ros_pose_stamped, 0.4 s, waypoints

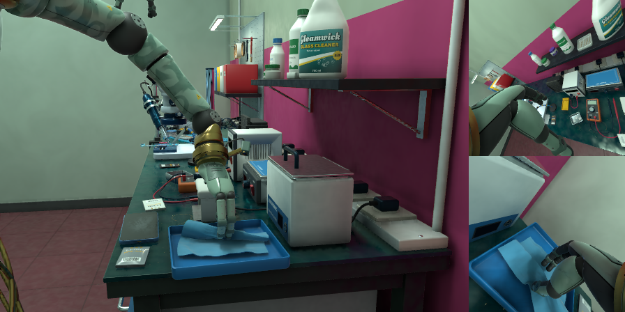R 344 -353 790, -1 -1 -100, -67 -74 1, 30, tips 12 18 105, 18 61 105, 3 61 105. L 449 -30 1202, 0 0 -100, -100 0 0, 81, tips 13 10 103, 18 -89 104, 3 -89 105. Camera -161 -748 1045, 79 58 -19, 59 -81 -1
right_pose: {position: {x: 0.3444, y: -0.3527, z: 0.7904}, orientation: {x: 0.933, y: -0.359, z: -0.002, w: 0.004}}
right_gripper: {position: 0.0298}
right_thumb: {thumb_x: 0.0123, thumb_y: 0.0183, thumb_z: 0.1046}
right_index: {index_x: 0.0178, index_y: 0.0607, index_z: 0.1051}
right_middle: {middle_x: 0.0032, middle_y: 0.0608, middle_z: 0.1054}
left_pose: {position: {x: 0.4488, y: -0.0299, z: 1.2024}, orientation: {x: -0.707, y: 0.707, z: 0.001, w: 0.000}}
left_gripper: {position: 0.0806}
left_thumb: {thumb_x: 0.0127, thumb_y: 0.0103, thumb_z: 0.1033}
left_index: {index_x: 0.0178, index_y: -0.0890, index_z: 0.1043}
left_middle: {middle_x: 0.0035, middle_y: -0.0895, middle_z: 0.1053}

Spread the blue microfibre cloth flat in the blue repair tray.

right_pose: {position: {x: 0.3444, y: -0.3523, z: 0.7759}, orientation: {x: 0.933, y: -0.359, z: -0.002, w: 0.004}}
right_gripper: {position: 0.0312}
right_thumb: {thumb_x: 0.0124, thumb_y: 0.0173, thumb_z: 0.1046}
right_index: {index_x: 0.0178, index_y: 0.0613, index_z: 0.1050}
right_middle: {middle_x: 0.0033, middle_y: 0.0615, middle_z: 0.1054}
left_pose: {position: {x: 0.4488, y: -0.0298, z: 1.2024}, orientation: {x: -0.707, y: 0.707, z: 0.001, w: 0.000}}
